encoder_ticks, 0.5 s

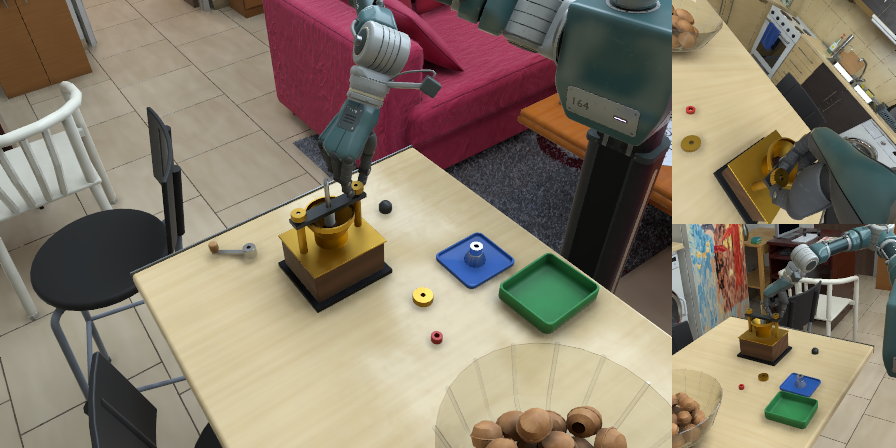R joints 123 62 -118 121 75 -59 51, 512 -176 170, -1 -2 -100, 98 22 -1, 8, tips 16 30 124, 16 64 125, 6 44 66, -10 41 58, -21 40 53. Torso joints 679. Camera 1013 424 796, -45 -59 -67, -76 65 -7
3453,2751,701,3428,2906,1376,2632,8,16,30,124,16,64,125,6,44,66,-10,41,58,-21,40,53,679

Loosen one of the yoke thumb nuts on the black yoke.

3410,2788,738,3357,3119,1466,2195,11,16,29,124,16,65,125,6,43,66,-10,41,59,-21,40,54,679
